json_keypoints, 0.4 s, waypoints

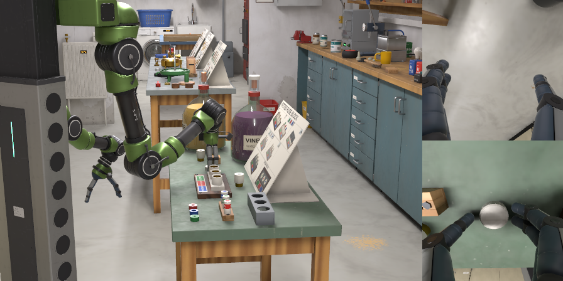R 513 -298 757, 0 0 -100, -77 -64 0, 58, tips 0 -38 146, 12 37 147, -12 37 146. L 531 275 527, 0 0 -100, -88 48 0, 126, tips 0 75 145, 12 -74 147, -12 -74 147. Base. Camera -1448 -1492 1415, 83 50 -24, 52 -86 -1
{"right": {"points": [512.2, -298.2, 877.5, 542.4, -273.3, 757.6, 482.7, -322.9, 757.4], "thumb": [0.0, -37.9, 145.7], "index": [11.5, 36.9, 146.6], "middle": [-11.5, 36.7, 146.4]}, "left": {"points": [530.7, 275.0, 647.0, 466.6, 310.3, 527.1, 594.7, 239.9, 527.0], "thumb": [0.0, 75.2, 145.4], "index": [11.5, -74.1, 146.5], "middle": [-11.5, -74.1, 146.5]}, "base": [0.0, 0.0, 0.000]}

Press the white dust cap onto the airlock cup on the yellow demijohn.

{"right": {"points": [512.2, -298.2, 877.5, 536.4, -278.3, 757.6, 488.7, -318.0, 757.4], "thumb": [0.0, -29.3, 145.7], "index": [11.5, 28.5, 146.6], "middle": [-11.5, 28.3, 146.4]}}
